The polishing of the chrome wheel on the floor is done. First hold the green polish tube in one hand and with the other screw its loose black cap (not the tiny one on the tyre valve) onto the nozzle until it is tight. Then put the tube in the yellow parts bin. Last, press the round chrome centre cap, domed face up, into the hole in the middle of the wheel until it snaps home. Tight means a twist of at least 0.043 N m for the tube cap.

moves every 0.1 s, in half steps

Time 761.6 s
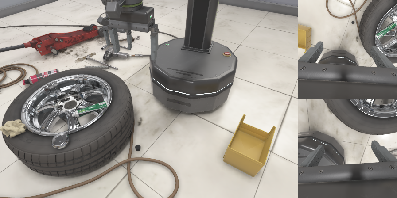C544 R461611465500600500408500540110e493540528 L489572375500600500408500539110e546503419

R501498501 L503498503
L501500501
Re499506499 L503504500e498502496
Re497514500 L504510501e500512497
R500496500e497520503 L503518503e500518497
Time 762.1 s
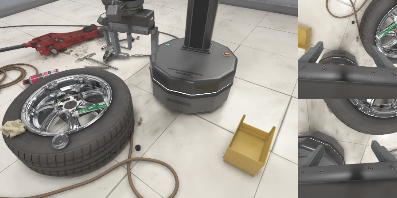C544 R461611465500600500408500540110e493542529 L489574375500600500408500539110e546504419

Re497524503 L501520501e500522497
Re497528503 L501526501e500526497
Re496532504 L503530503e500530497
Re494536503 L503534500e500534497
Re492538503 L503536500e500536497
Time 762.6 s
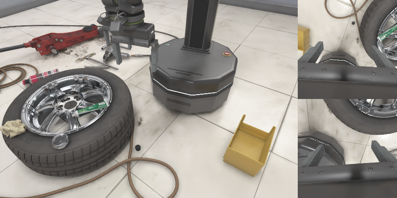C544 R461611465500600500408500540110e492550530 L489583375500600500408500539110e546513419

Re492538503 L501536501e500538497
R503498500e492540500 L501538501e499538499
Re492540500 L503538503e500538497
Re489536501 L503536500e500536497
Re487534499 L501534501e500532497
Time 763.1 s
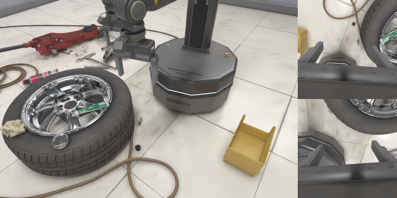C544 R461611465500600500408500540110e490561532 L489595375500600500408500539110e546524419

Re489530498 L501530501e500528497
Re489526498 L503524503e500524497
R501500501e491522498 L504520501e500520497
Re494516497 L501516501e500514497
R500500500 L501508501e500508497
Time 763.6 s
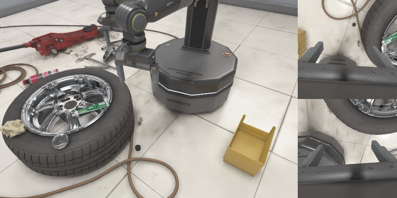C544 R461611465500600500408500540110e487568532 L489601375500600500408500539110e546531419

L501502501
hold
hold
hold
R500494494499502501460 L504492501506496508460
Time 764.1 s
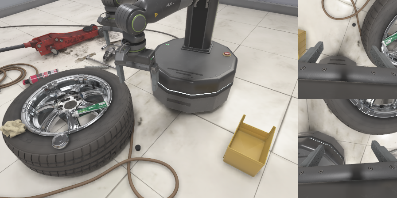C544 R461611464500600500408500540110e487568532 L489601375499600501408499539110e546532419

R495488487497506503460 L503486503511492518460
R489482479495508506460 L504478504517488526460
R486476474495510509500 L503472506523484534500
R481470467493514510460 L502468504527482538469
R480466463492516509500 L502466504527482541500
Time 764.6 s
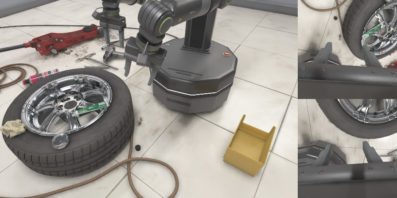C544 R457605457493600495413496549070e485569527 L489594376469593518409465522070e556542419

R477464460491516510500 L502466504527482541500
R478464459491516510500 L503464503527482538500
R478464459491516510500 L503462500529482540500
R477462457489516512500 L501462501529482540500
R477462457489516512500 L504462501530484538500
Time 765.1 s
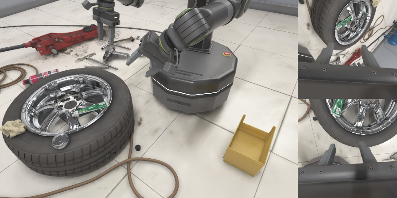C544 R450595445482598488422493563055e481570517 L490584376433568531428431493064e569550418

R477462460491516510500 L504460501532486540500
R477462460491516510500 L504460501532488540500
R478462459489516509500 L507458501533490538500
R478464459489516509500 L507456501536494538500
R477462460488516510500 L508456500536496538500
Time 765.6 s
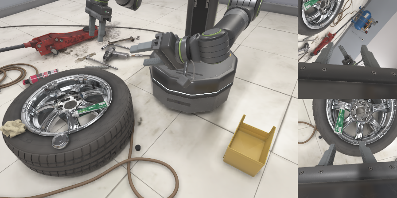C544 R443585434471594482434494575055e477569506 L491573376412527540458418463064e578554416

R478462459488516510500 L508456500536496538500
R478462459486516509500 L510456501536498538500
R478462459486516509500 L511456499536500538500
R477462460486514509500 L513456498537500537500
R478462461486514509500 L514456497537502537500
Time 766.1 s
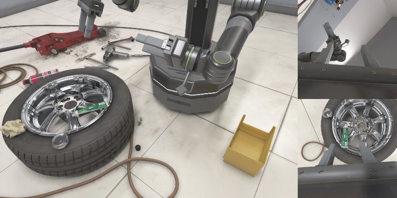C544 R437575422460588476446499584055e475567495 L494561375410481540486426434064e580553414

R479462464488514508500 L515456498537502537500
R481466467490512508500 L517458496536502535500
R485472472490510508500 L515462495534502534500
R489478479492508506500 L511466497527500527500
R492484485494506503500 L508476500518500519500
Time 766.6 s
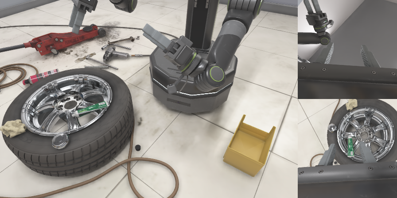C544 R432567414452583473455503589055e473565486 L497552374422445529505448415064e577551413

L507488501509500511500
hold
L503496503
hold
hold
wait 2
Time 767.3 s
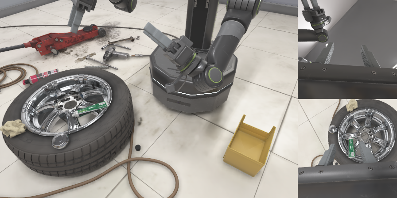C544 R432567413452583473456504590055e473565485 L498551373423442528506450413064e576551413

L503496503
R501496501
L502496504
hold
hold
hold
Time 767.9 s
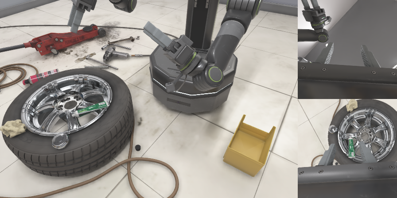C544 R432567413452583472456504590055e473564485 L498551374423442528506450413064e576551414

R503500500 L503500503
R503506500e503506497 L503504503e497500494
R501514501e501514499 L501512501e497508494
R501520501e500522497 L503518500e497518494
R501526501e500530497 L503526500e498526496
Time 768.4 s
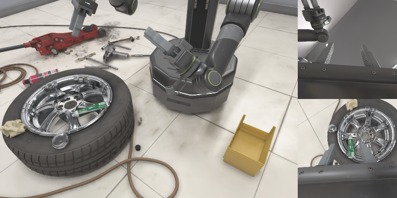C544 R432571413452583473456504590055e473567485 L498555374423442528506450413064e576554414

R501532501e500536497 L501532501e498532496
R500538500e501540499 L501538501e495532493
R500544500e504540501 L501544501e494528489
R501546501e504542501 L503546503e492528488
R501540501e503540500 L503540503e495532493
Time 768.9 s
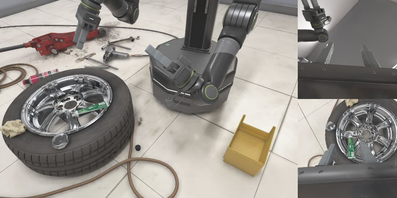C544 R432583413452583473456504590055e474578486 L498567374424442528506450413064e576563413

R501534501e500538497 L501534501e498534496
R501534501e500538497 L501534501e498534496
R501536501e500538497 L501536501e497534494
R500540500e501540499 L501538501e497534494
R500538500e500540497 L503536503e497536497
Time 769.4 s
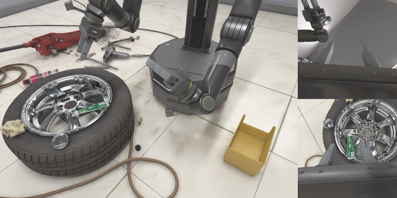C544 R432594413452583473456504590055e474589486 L498578374423442528506450413064e575574412

R501534501e500538497 L503534503e499538499
R501534501e500538497 L500536503e497534494
R501536501e500538497 L500538503e497534494
R500536500e500538497 L501536501e498536496
R500536500e500538497 L501534501e500538497
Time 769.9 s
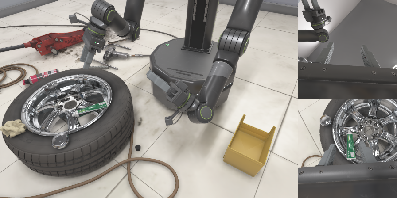C544 R432605413452583473456504590055e474600486 L498589374423442528506450413064e575585412

R501536501e500538497 L501534501e500538497
R501538501e501540499 L503538503e497534494
R501538501e501540499 L503538503e497534494
R501538501e501540499 L501536501e498536496
R500536500e500540497 L501534501e500538497
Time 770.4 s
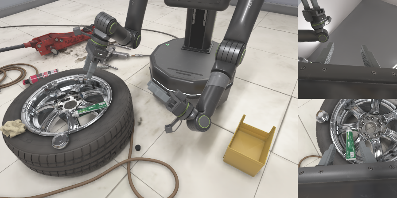C544 R432616413452583473456504590055e474611486 L498600374423442528506450413064e575596412

R500534500e500538497 L501534501e499538499
R500536500e501538499 L501538501e497534494
R501536501e501540499 L501536501e498534496
R501538501e501540499 L501536501e498534496
R501536501e500538497 L501536501e499538499
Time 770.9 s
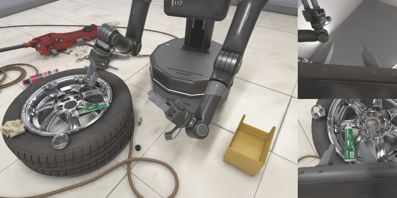C544 R432627413452583473456504590055e474622486 L498611374423442528506450413064e575607412

R500536500e500540497 L501534501e499538499
R500536500e500538497 L501534501e499538499
R500538500e501540499 L501538501e498534496
R501538501e501540499 L501540501e497534494
R501538501e501540499 L501536501e498538496
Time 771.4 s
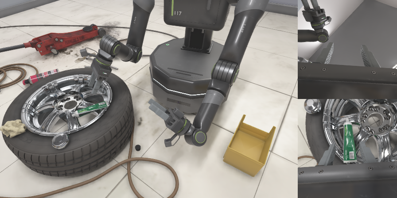C544 R432638413452583473456504590055e474633486 L498622374423442528506450413064e575618412

R500536500e501540499 L501536501e499538499
R500538500e501540499 L501538501e497536497
R500538500e501540499 L501536501e497536497
R501534501e500538497 L501532501e500540500
R501526501e497536494 L501528501e503544506
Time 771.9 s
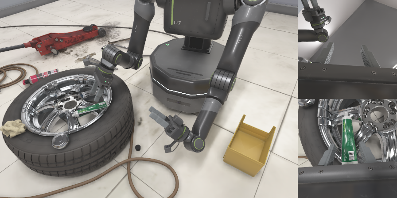C544 R432648413452583473456504590055e474644486 L498632374423442528506450413064e576629413

R500520500e495530493 L501520501e503540506
R500512500e498518496 L500512503e500524503
R500504500e501508499 L500504503e499506499
L501500501
hold
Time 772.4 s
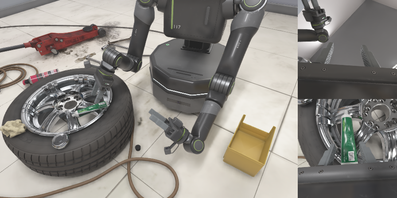C544 R432650413452583472456504590055e473648485 L498634374423442528506450413064e576635414

hold
R494506497502500491500
R485512492506500484500
R474518487510500474500
R468522482513498465500
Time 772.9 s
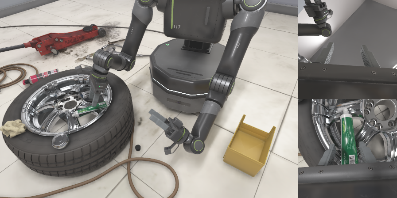C544 R428654411465591478456505590055e463644483 L498634374423442528506450413064e576635414

R461528481511498467500
R458532481509498473500
R462532482505500483500
R469530483501500493500
R475526488
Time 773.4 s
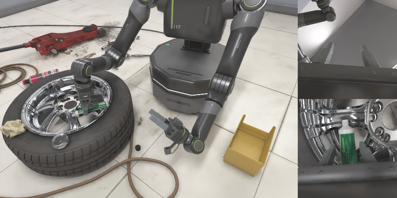C544 R418663406483597483457508590055e450635480 L498634374423442528506450413064e576635414

R481518491499500501478
R491508495
hold
hold
hold
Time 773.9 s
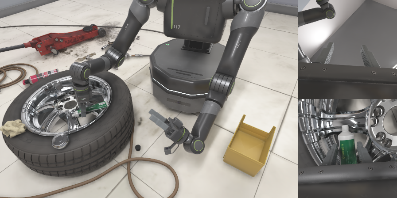C544 R416665405482597483457508590038e450634479 L498634374423442528506450413064e576635414

hold
hold
hold
R500498500500500500493
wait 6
R500476500
R504454498
R530442484497502492500
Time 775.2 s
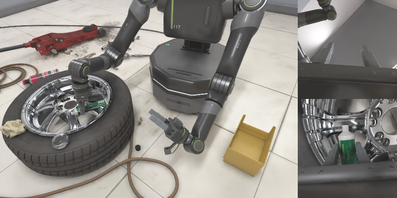C544 R416660405482597483457508590038e448633478 L498635374423442528506450413064e576635414

R558444472492504482500
R580454459489506476500
R594468453487508472500
R597472450486508471500
R597472450487506469500
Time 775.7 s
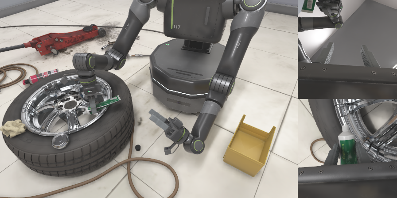C544 R438650393502596473466526591038e453632469 L498635374423442528506450413064e576635414

R597472450489506471500
R597472453489508471500
R598470452489508468500
R597470450490506469500
R594472453492506471500
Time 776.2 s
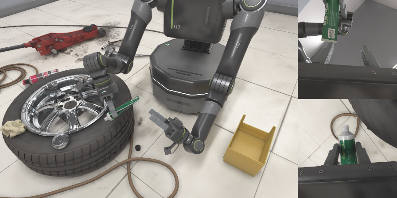C544 R465642380527589463483543589038e464633460 L498635374423442528506450413064e576635414

R589472456492506471500
R572478466492504476500
R551484476494504483500
R528490487
R507494495500500497500
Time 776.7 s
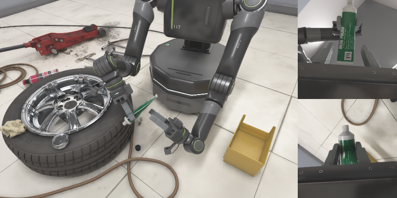C544 R482637371541580456495550587038e473633455 L498635374423442528506450413064e576635414

hold
hold
hold
hold
L490490505
L476482508503502500500
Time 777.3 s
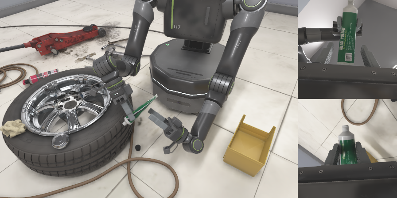C544 R482637371542580457495549587038e473632454 L496633374423442528506451413064e576635414

L468476511
L465474512
R501498501 L472478510
L481482509
L489490506
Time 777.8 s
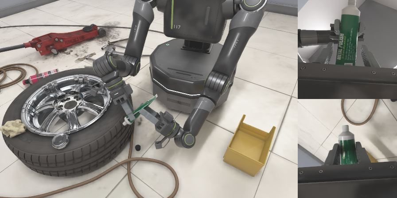C544 R482637371542580457495549587038e473632455 L489628377424442528505451413064e572634416

hold
hold
L501498501500500500475
hold
hold
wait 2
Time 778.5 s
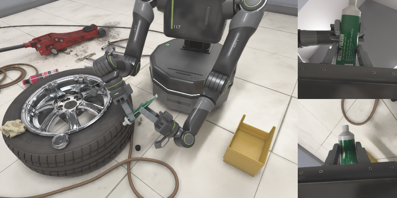C544 R482637371542580457495549587038e473632455 L489628377424442528505451413044e571634416

hold
hold
L501498501500500500493
L501498501500500500504
hold
hold
hold
hold
hold
R500498500500500500516
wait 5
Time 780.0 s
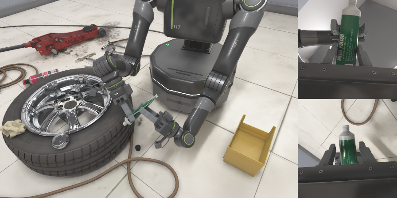C544 R482637371542580457495549587054e473632454 L489628377423442528505452413044e571634416

hold
hold
L510504498497500500500
L524516492493498499500
R496492507 L543530485489496498500
R487480518501502501500 L561544480484494496500
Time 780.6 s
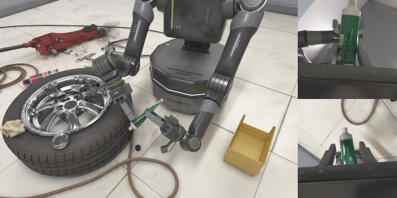C544 R481636372542580457495549587054e472632455 L496634374422445530506446416044e574634414

R485504522510510507500 L571550478476494497500
R492556520522520512500 L571548481464494497500
R499596516530528514500 L555530488453496498500
R501608517532532516500 L528500499442498498500
R501608517531532517500 L510482507434500502500
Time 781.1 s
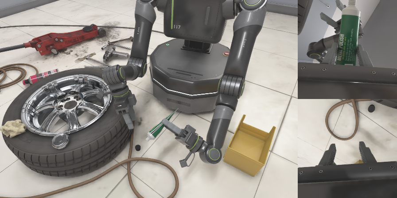C544 R479657377523593470512528595054e481637457 L509642371419463546508416447044e582630404

R502608518532530518500 L505482507432500503500
R502606518532530518488 L506486503434502504500
R502604521529532518500 L507492501435506506500
R504602522526532521500 L511496497434508507500
R505600524525532523500 L515502492434510507500
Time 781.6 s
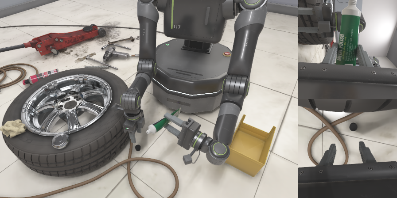C544 R480687383500600495538504592045e494639457 L512640370423495564513401508044e585627400

R507586522519528520500 L516510488435512509500
R505564518514522518500 L519514482435514509500
R502538510509514511500 L523520478437518507500
R500514503 L524524476437520507500
L527526470438522509500
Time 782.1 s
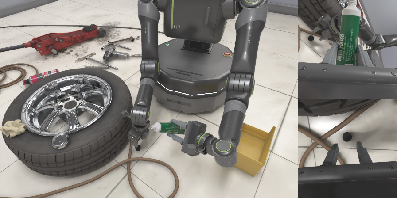C544 R481700386489599506551500586042e498637454 L518646364433531568526425560044e584619393

L531530466439524507500
L532530462441526506500
L534530460442528504500
L531526463451526504500
L523520472463520502500
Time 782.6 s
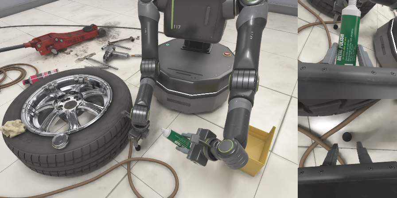C544 R481699386489599506551500586042e498637454 L526655353447561559547464580044e584612388

L515512484477512501500
L505502494490506502500
hold
hold
L500498503500498500500
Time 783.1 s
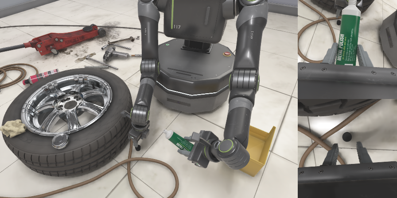C544 R481699386489599506551500586042e498637454 L527656352449565556551470581044e584611388

hold
L501496501500500500500
R499506501500500500496
R496520504
R493534505
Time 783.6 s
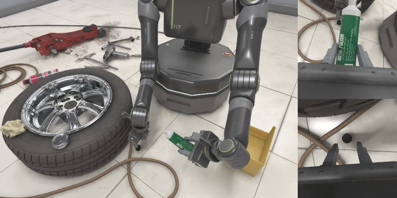C544 R480703386489599507551500586041e498637454 L528656352449565556550470581044e584611388

R489544506
R490544505499502499500
R494538503
R497530500
R500524500
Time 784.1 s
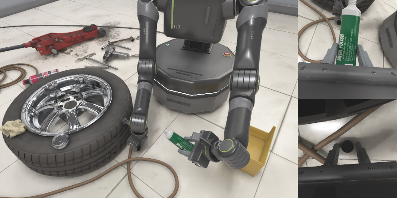C544 R479714387490599506552500586038e495636452 L528656352449565556550470581044e584611388

R501516501
hold
hold
R500498500500500500486
hold
hold
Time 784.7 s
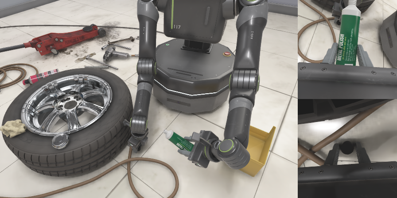C544 R479716387490599506552500586038e494635451 L528656352449565556550470581044e584611388

hold
hold
hold
hold
hold
R506476500500500500495
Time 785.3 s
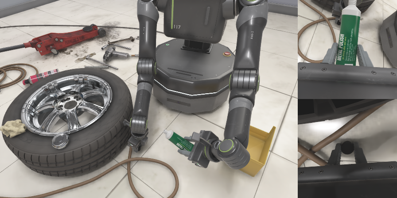C544 R479716387490599506552500586028e494635451 L528656352449565556550470581044e584611388

R513452495500496500500
R519430485498480496500
R522414479498460490500
R521404471497440486500
R524402465496426483500
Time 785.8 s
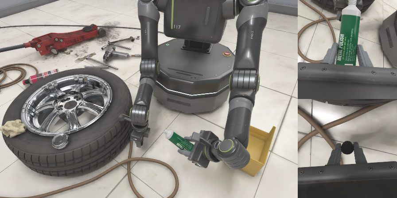C544 R484696382495600502525499597028e498636453 L528656352449565556550470581044e584611388

R525404466496420480500
R524410468495418482500
R520420472491416483500
R517432475488416484500
R515446481484418485500
